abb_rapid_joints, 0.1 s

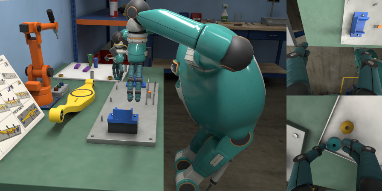R joints 92 86 -75 103 94 -78 99, 494 -354 827, -1 0 -100, 50 -87 0, 43, tips 0 -31 145, 12 30 146, -12 30 146. L joints 129 129 -82 121 -67 107 -68, 300 466 1035, -1 -1 -100, 0 -100 1, 126, tips 0 75 145, 12 -74 147, -12 -74 147. Torso joints 399. Base. Camera 213 1334 1330, 7 -94 -34, -100 -8 3
T_ROB_R: MoveAbsJ [92.1,86.3,-74.6,103.1,94.0,-77.6,98.6], vmax, fine, tool0;
T_ROB_R: g_MoveTo 43.1;
T_ROB_R: Set_thumb [0.0,-30.7,145.1];
T_ROB_R: Set_index [11.5,29.6,146.3];
T_ROB_R: Set_middle [-11.5,29.5,146.4];
T_ROB_L: MoveAbsJ [128.7,129.3,-82.3,120.6,-67.5,106.6,-68.4], vmax, fine, tool0;
T_ROB_L: g_MoveTo 126.1;
T_ROB_L: Set_thumb [0.0,75.1,145.4];
T_ROB_L: Set_index [11.5,-74.1,146.5];
T_ROB_L: Set_middle [-11.5,-74.1,146.5];
Set_torso [398.7];
Set_base [0.0,0.0,0.0];

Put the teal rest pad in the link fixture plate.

T_ROB_R: MoveAbsJ [91.5,86.1,-74.7,102.7,93.7,-77.0,98.1], vmax, fine, tool0;
T_ROB_R: g_MoveTo 43.5;
T_ROB_R: Set_thumb [0.0,-30.9,144.9];
T_ROB_R: Set_index [11.5,30.0,146.4];
T_ROB_R: Set_middle [-11.5,29.3,146.5];
Set_base [-0.1,-0.2,0.0];
